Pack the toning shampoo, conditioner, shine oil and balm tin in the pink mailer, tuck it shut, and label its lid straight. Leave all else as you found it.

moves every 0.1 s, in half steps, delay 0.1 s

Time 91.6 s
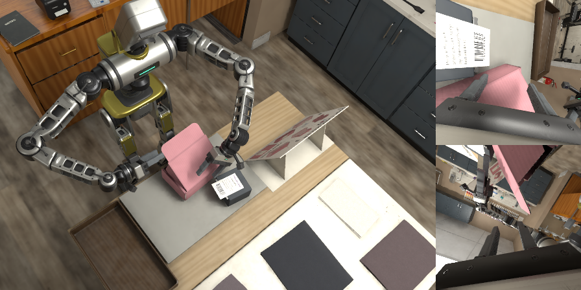C560 R474818424578511562446562557039e365799415 L519849417447573458429434476084e554792511

R489518513491500491500 L490516501494508496500
R480534524483500485500 L482526500489512493500
R477542532480498480497 L476534500487516491500
R485542537480498480500 L474534500489516489500
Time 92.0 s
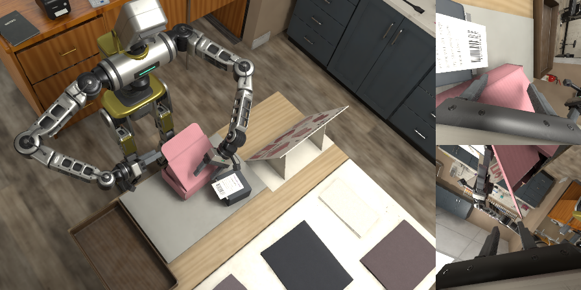C560 R471824428579510561452571551039e362800417 L516853417447573457425436485084e554794510

R503536540483498485496 L478528498491512491500
R526524544491500491500 L484518501494508496500
R544512546496500496496e527516484 L490510501496504498500
R551508542e538516479
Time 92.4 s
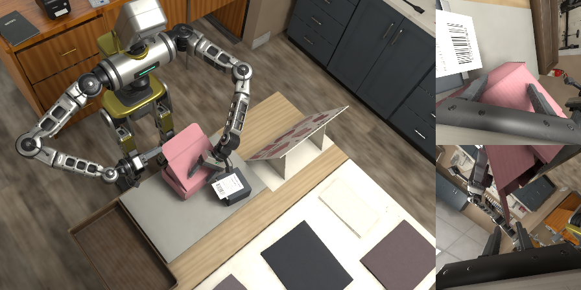C560 R475830438579508561459581543028e364804416 L512858417447573457420440495084e553798509

R549506536
R536504527
R521500518
hold
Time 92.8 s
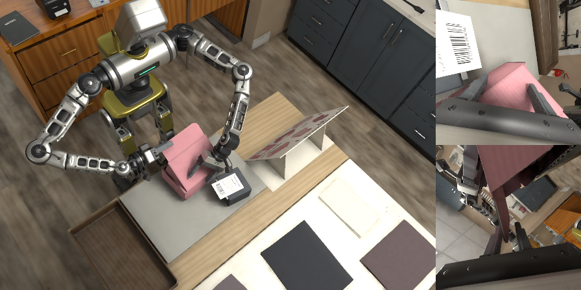C560 R483831444579508561459581543028e370806413 L512858417447573457420440496084e553798509

R502500502500500500497
R500500500500500500472
hold
hold
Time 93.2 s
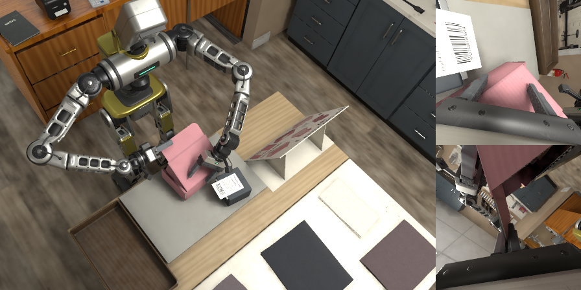C560 R484831445579508561459581542002e371807413 L512859417447573457420440495084e553798509

hold
R500502500496500498500
R498504500491500493500 L500500500502500500500
R498508502485500485500 L500500498502498500500
R498510502480500480500
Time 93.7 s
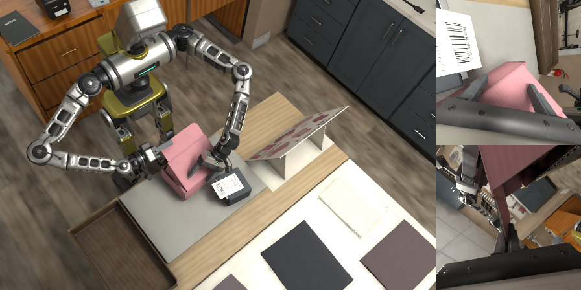C560 R483832445579507560463584539002e370808414 L512858417447573457421439495084e552798509

R498512502476500478500 L500500498502498502500
R500512502474500476500 L500500498502498502500
R500512500474500476500 L500500498502498502500
R500512500474500476500 L500500500502498502500
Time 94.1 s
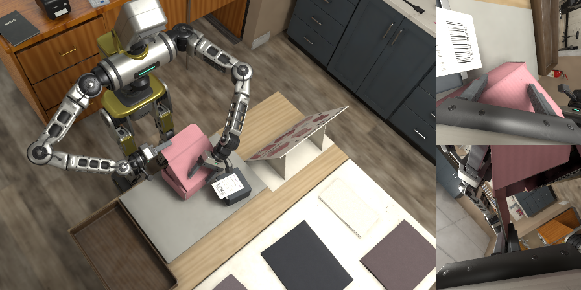C560 R483834446580505560476594525002e370810415 L512859417447573457421439493084e552798509

R502512498474502476500 L500500500502496502500
R502512498474502474500 L500500500
R504512496474502474500 L500498500502498502500
R504510496474502476500 L500498500504498502500
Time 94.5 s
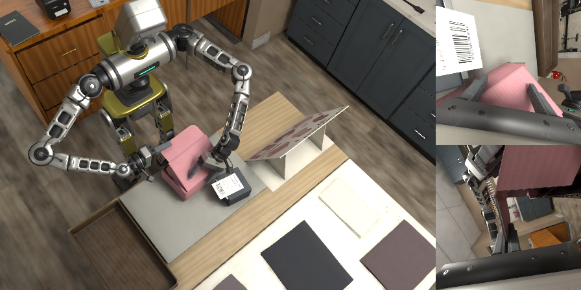C560 R483837446581501559493599508002e370814416 L512858417447573457422438491084e552798509

R504512494474502476500 L500500500504496502500
R506514495474502474500 L500500500
R506514495474502474500
R506514495474500476500 L500500500502498502500
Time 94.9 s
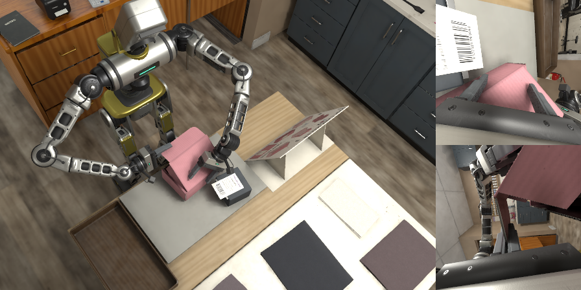C560 R483840445581498559511599489002e371819417 L512858416447573457423437488084e552798508

R507512493476500476500
R507512493476500476500 L498500500
R509512493476502476500
R509512493476502478500
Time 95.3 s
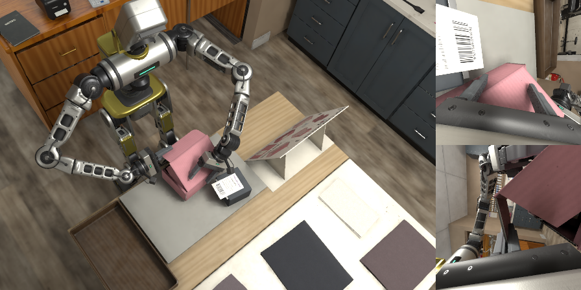C560 R485843444580494560530590469002e373825419 L512858416447573457423437487084e552798508

R506508495481500482500 L498500502502500500500
R504506496489500489510
R504506496496500496507
R504508496502500502509
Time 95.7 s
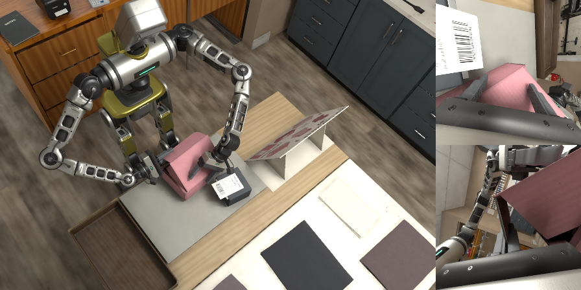C560 R486845443579492561540582459013e375827420 L512858416447573457424437487084e552797508

R504512494511502511500
R504512494520502520500e505490492 L498502502500502500500
R504510496524500524500 L498502502498502500500
R504508496524500526500
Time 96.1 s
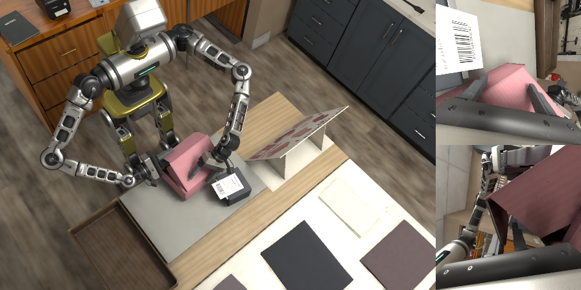C560 R486847442580493560532589468017e375826419 L512858416447573457423437487084e552798508

R502506498526500526500
R502504498526502526506 L498502502500502498500
R502508496526502526500
R502508496526500526504
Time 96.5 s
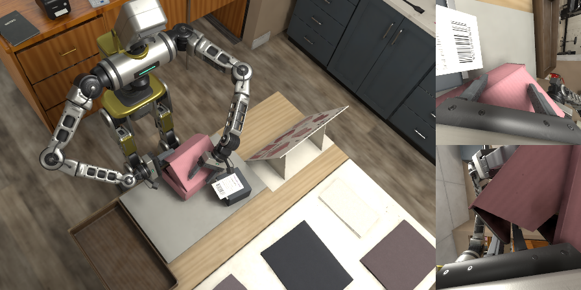C560 R487847442581497559515598486024e375824417 L512858416447573456423437488084e552797508

R504510496526500526500
R504510494524502526500 L500504504500502498500
R506510495524502526500 L500504504500504498500
R507510493526502526500 L500504504500504498500
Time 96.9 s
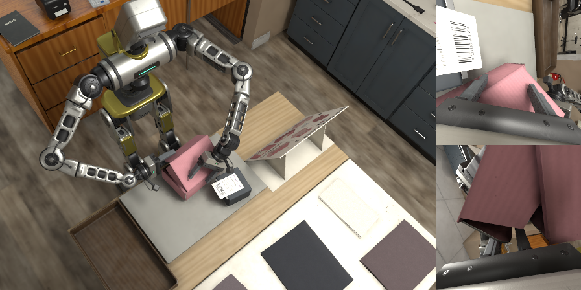C560 R487849441581500559499600502026e376822416 L512858416447573456423438489084e552797509

R507510493526500526500 L498504504498504498500
R507508493526500526500 L498504504498506498500
R504506496526502526500 L498506506496508496500
R500508498524502524500 L498506506495508494500
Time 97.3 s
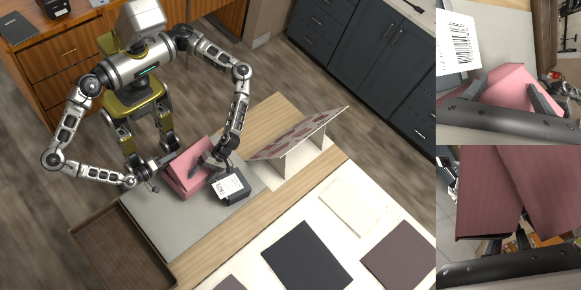C560 R488851440580503560481596520026e378821415 L512858417447573457422438492084e552798509

R498508500518500520500 L497508508497508494500
R500506500511502513500 L498506506498508496500
R500504500505502506500
L498508502
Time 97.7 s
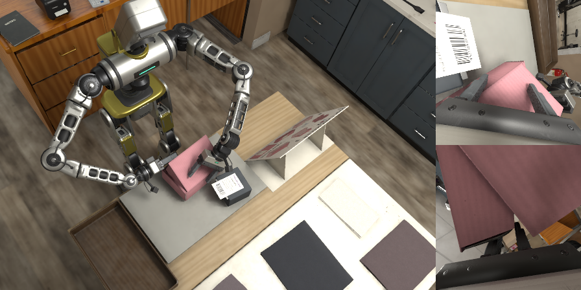C560 R488852441580506560468589533025e378819414 L512858417447573457420440498084e553798510

L498508502500502498500
hold
R502502496502500502500
R502506498504500504500 L498508506498504496500
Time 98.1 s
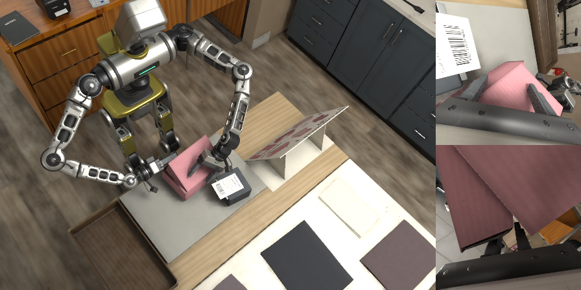C560 R488852441580506560468589533025e378819414 L512858417447572456420440498084e553798510

R500510498505502506500 L498508506497508494500
R498520502507502507500 L497510510493516489500
R496532504505502506500 L495512512487522487500
R496534504507502509500 L495514514485522485500
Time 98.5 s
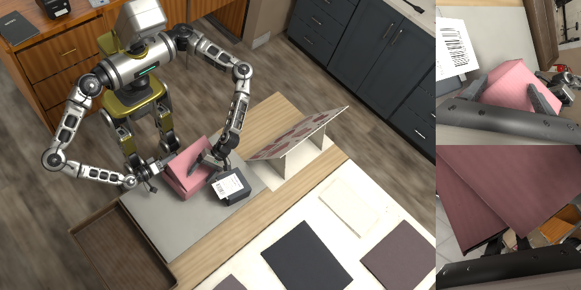C560 R487855442579507561465586537025e379820414 L512858418447573456418444507084e553798510

R496528504507502509500 L497514514487522485500
R496518504507500507500 L497514512491518489500
R496510502506500504500 L497512510493514491500
R490500501 L497512508495510492500
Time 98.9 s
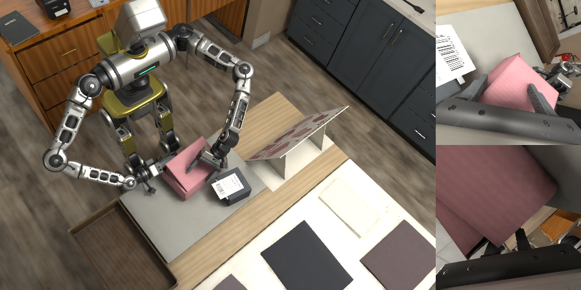C560 R485861443579507561461583541025e379822415 L511859420446572456416452524084e554800513

R480492502 L497514508495510492500
R463482505 L499516510491514489500
R449476512 L501514514487520487500
R441476515 L501512514485524485500
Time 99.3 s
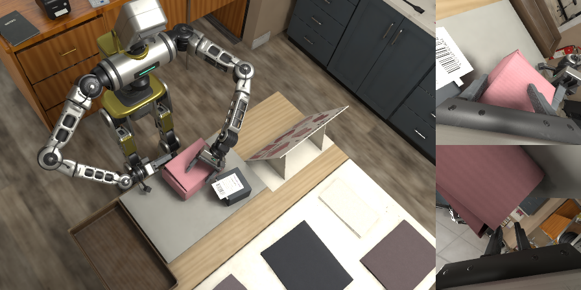C560 R478857444579508560461582541026e372818416 L511860422447572457416459536084e555801514

R443478513 L501512514485524485500
R457482508 L503512512485522485500
R475488508 L503512512485522485500
R490494505 L503510510489518489500
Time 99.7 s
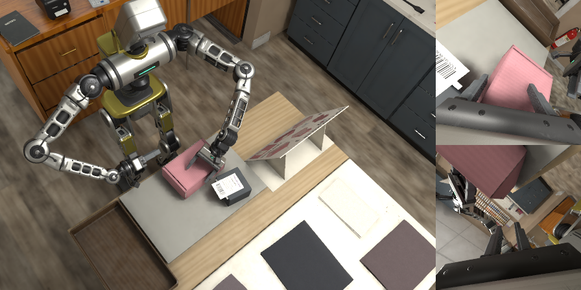C560 R468853447579508560461582541026e364812419 L511862424447573457420473553084e555803516

L503508506493510493500
L503510506496506496500
hold
hold
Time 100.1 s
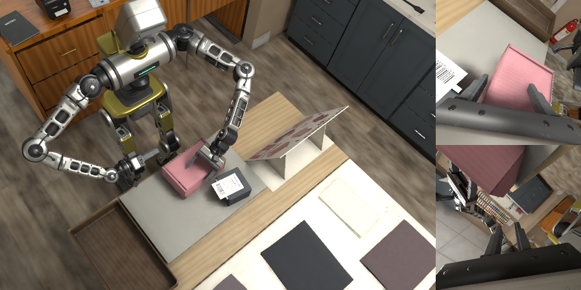C560 R468853447579508561461582541026e363811419 L510862424446572456422477558084e556804516

R508492495498500502500 L517490511
R519480486496500502500 L529466518501502494497
R536464477492500499500e519488484 L530438523497508490500
R551450468490500499500 L524426526497514484460
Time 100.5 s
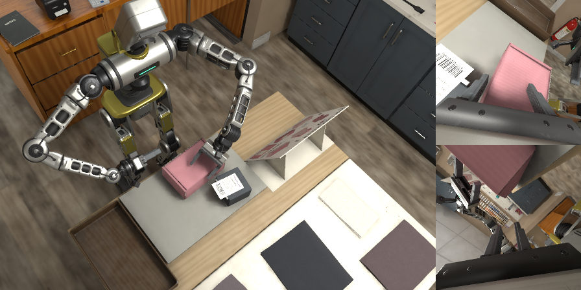C560 R471850445579509560460583539026e364811418 L514857427447573457422479559081e557801519

R559444461488500501500 L520424528496518478460e514436523
R566446457486500501500 L516430529492520473473
R570456454482500500500 L512440525492518475500
R574470450480498502500 L508454519496514482500
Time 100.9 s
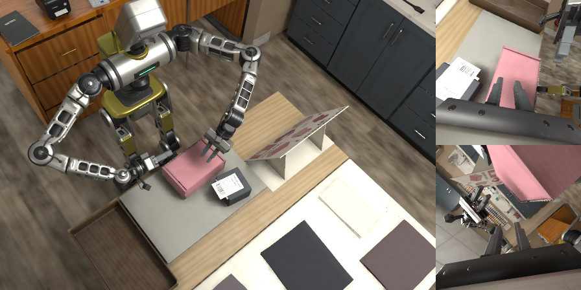C560 R486838435579517559460587529026e375808411 L519839434456581460429497570024e561787525

R577488446476498504500 L505476510499508492500
R579500444472498504503 L502492502500504498500
R575508440470498501500
R569516438470498501500
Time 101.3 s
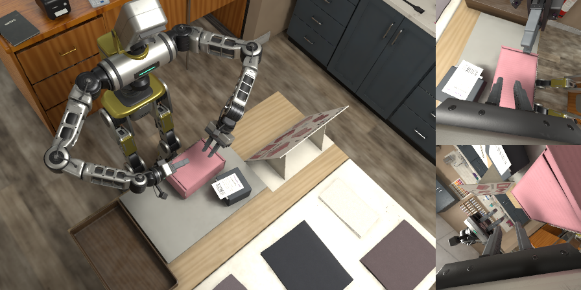C560 R503837422577530556457590510029e392806406 L519836435458582461432500573024e561785526

R562524435468500501500e571486490
R558526433466500501500
R554530430466500501500
R552536436468500501500
